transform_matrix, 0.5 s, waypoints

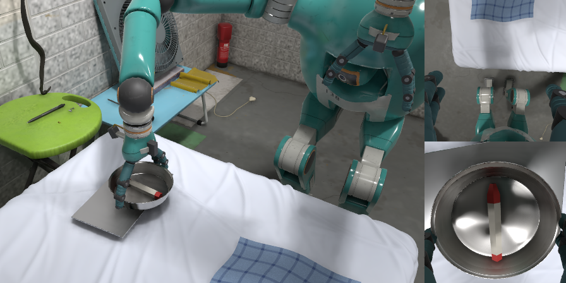R 608 -343 53, 0 1 -100, -100 0 0, 126, tips 0 -79 142, 12 80 142, -12 81 142. L 435 62 352, 0 0 -100, 0 -100 0, 126, tips 0 75 145, 12 -74 147, -12 -74 147. Camera 1195 126 718, -73 -36 -59, -48 87 6
right matrix: -0.001 -1.000 -0.004 0.608 -1.000 0.001 0.007 -0.343 -0.007 0.004 -1.000 0.053; gripper: 0.126; thumb: 0.000 -0.079 0.142; index: 0.012 0.080 0.142; middle: -0.012 0.081 0.142
left matrix: 1.000 0.001 0.000 0.435 0.001 -1.000 0.000 0.062 0.000 0.000 -1.000 0.352; gripper: 0.126; thumb: 0.000 0.075 0.145; index: 0.012 -0.074 0.147; middle: -0.012 -0.074 0.147

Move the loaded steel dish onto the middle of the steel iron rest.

right matrix: -0.001 -1.000 -0.002 0.627 -1.000 0.001 0.005 -0.377 -0.005 0.002 -1.000 0.047; thumb: 0.000 -0.047 0.150; index: 0.012 0.055 0.150; middle: -0.012 0.050 0.151
